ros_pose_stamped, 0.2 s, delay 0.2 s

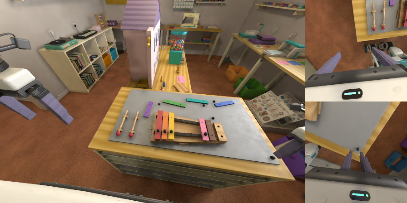R 355 -514 72, -13 -3 -99, 29 -96 -1, 30. L 293 373 259, 0 0 -100, 0 -100 0, 128. Base. Head 8 47. Camera 149 10 535, 68 9 -73, 13 -99 0
right_pose: {position: {x: 0.3550, y: -0.5141, z: 0.0723}, orientation: {x: 0.987, y: 0.147, z: -0.066, w: 0.007}}
right_gripper: {position: 0.0297}
left_pose: {position: {x: 0.2929, y: 0.3726, z: 0.2588}, orientation: {x: 1.000, y: 0.000, z: 0.000, w: 0.000}}
left_gripper: {position: 0.1280}
base: {forward: 0.0000, left: 0.0000, turn_left: 0.000}
head: {pan: 0.133, tilt: 0.813}

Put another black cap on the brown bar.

right_pose: {position: {x: 0.3543, y: -0.5216, z: 0.0539}, orientation: {x: 0.990, y: 0.126, z: -0.068, w: 0.010}}
left_pose: {position: {x: 0.2930, y: 0.3727, z: 0.2587}, orientation: {x: 1.000, y: 0.000, z: 0.000, w: 0.000}}
